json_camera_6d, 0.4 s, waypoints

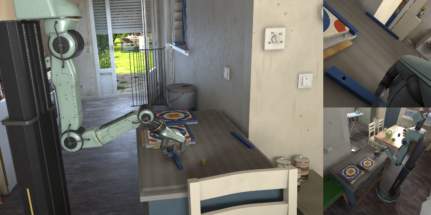R 61 230 1346, 4 96 27, 98 -10 19, 4, tips 22 38 128, 24 70 130, 8 52 80, -14 50 71. Base. Camera 617, -5 -96 -27
{"arm": {"position": [0.061, 0.230, 1.346], "rotation": [-0.212, -0.256, 0.943, 0.976, -0.099, 0.192], "gripper": 0.004, "thumb": [0.022, 0.038, 0.128], "index": [0.024, 0.070, 0.130], "middle": [0.008, 0.052, 0.080], "ring": [-0.014, 0.050, 0.071]}, "base": [0.000, 0.000, 0.000]}

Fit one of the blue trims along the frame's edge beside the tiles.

{"arm": {"position": [0.060, 0.198, 1.338], "rotation": [-0.212, -0.256, 0.943, 0.976, -0.099, 0.192], "gripper": 0.000, "thumb": [0.023, 0.044, 0.126], "index": [0.025, 0.065, 0.128], "middle": [0.008, 0.053, 0.077], "ring": [-0.014, 0.051, 0.068]}, "base": [0.000, 0.000, 0.000]}
